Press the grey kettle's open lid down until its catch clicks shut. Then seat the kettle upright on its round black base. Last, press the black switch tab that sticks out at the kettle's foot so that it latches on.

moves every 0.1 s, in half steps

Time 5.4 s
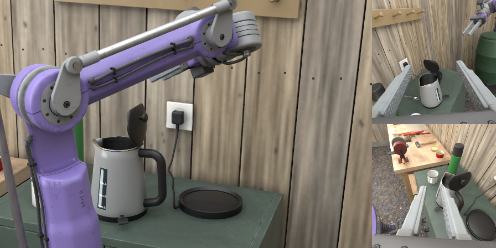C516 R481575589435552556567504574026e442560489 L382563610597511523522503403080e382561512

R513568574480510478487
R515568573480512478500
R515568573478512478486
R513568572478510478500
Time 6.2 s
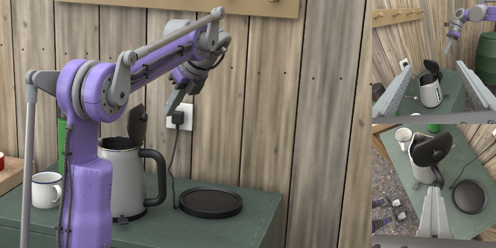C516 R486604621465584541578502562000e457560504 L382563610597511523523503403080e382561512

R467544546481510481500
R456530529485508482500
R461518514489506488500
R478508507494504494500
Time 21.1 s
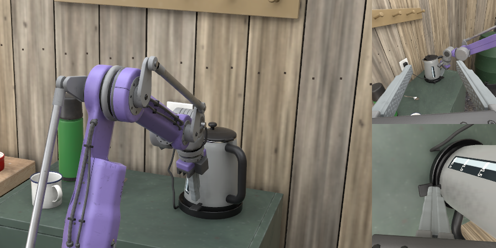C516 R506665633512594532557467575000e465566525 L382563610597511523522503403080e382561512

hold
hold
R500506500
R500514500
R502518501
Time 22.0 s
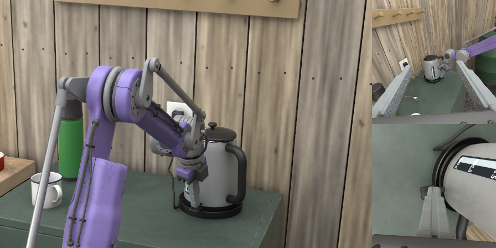C516 R506669633512594532557467575000e465567527 L382563610597511523522503403080e382560512

hold
hold
R500500500
R500498500
R499486497
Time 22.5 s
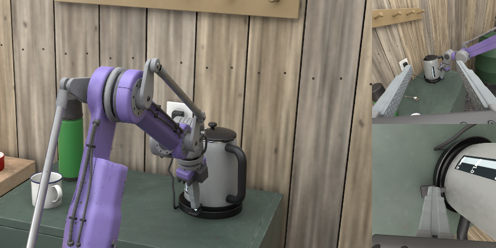C516 R506670633512594531557467576000e465568527 L382563610597511523522503403080e382561512

R496468492500500500515
R491446478
R484432461500500500540
R475432443500500500540
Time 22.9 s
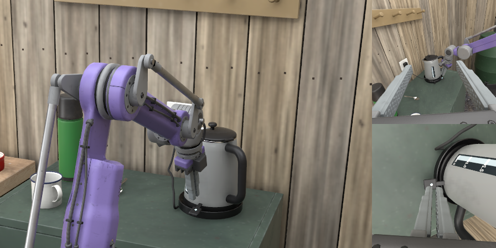C516 R504660628512594531557467576013e462564519 L382563610597511523522503403080e382560512

R468438432500500500540
R468440428500500500540
R470446433500500500538
R479460451
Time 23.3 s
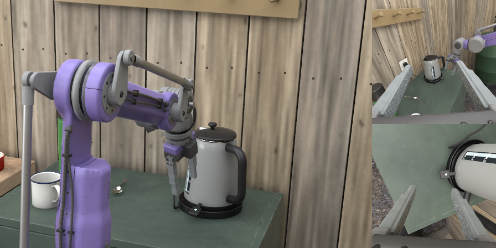C516 R498646613512594532557467575071e455559500 L382563610597510523522503403080e382560512

R488474468
R494488485500500500500
hold
hold
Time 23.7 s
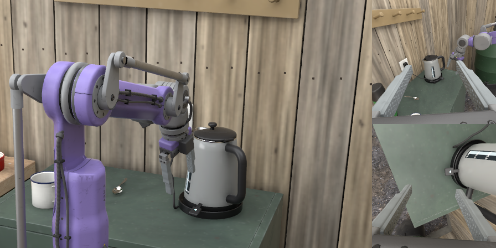C516 R496643609512594532557467575080e453559495 L382563610597511523522503403080e382560512

hold
hold
hold
hold
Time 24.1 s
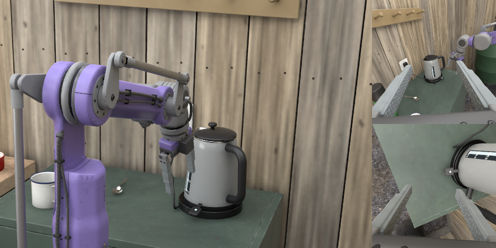C516 R496643609512594532557467575080e453559495 L382563610597511523522503403080e382561512

hold
hold
hold
hold
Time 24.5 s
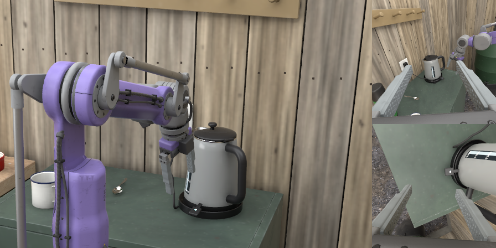C516 R496643609512594532557467575080e453559495 L382563610597511523522503403080e382561512

done
